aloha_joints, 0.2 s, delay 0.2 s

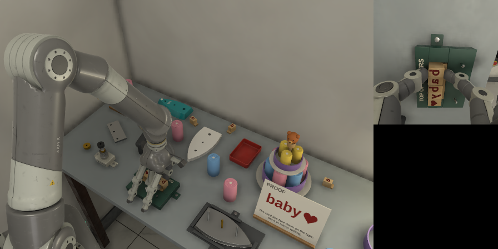R joints -43 28 -22 124 9 39 159, 446 173 47, -4 -2 -100, -94 -33 5, 25, tips 0 -25 176, 30 124 157, 0 23 179, -30 124 157. Torso joints 733. Base. Camera 141 -470 996, 39 60 -70, 80 -59 -5
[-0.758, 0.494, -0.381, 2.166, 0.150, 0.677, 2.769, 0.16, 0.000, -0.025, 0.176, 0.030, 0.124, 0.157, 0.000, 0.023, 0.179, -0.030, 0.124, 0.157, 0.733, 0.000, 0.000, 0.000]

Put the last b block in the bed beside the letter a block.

[-0.756, 0.502, -0.379, 2.162, 0.149, 0.685, 2.766, 0.05, 0.000, -0.011, 0.171, 0.030, 0.116, 0.164, 0.000, -0.001, 0.169, -0.030, 0.116, 0.164, 0.733, 0.000, 0.000, 0.000]
